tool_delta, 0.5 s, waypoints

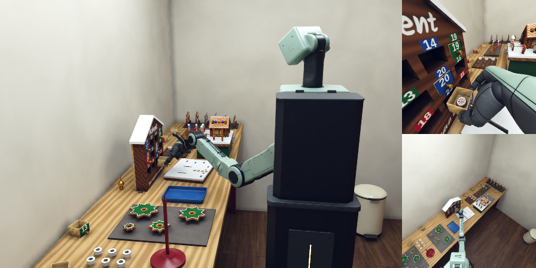R -201 662 1811, -68 74 2, 3 0 100, 33, tips 19 20 149, 20 92 150, 8 54 76, -13 52 68. Base. Camera 1611, -1 28 96, 100 2 0

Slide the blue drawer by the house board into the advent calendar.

R509504507498493502484t501519497i502481497m500499500r500500500 B499500500
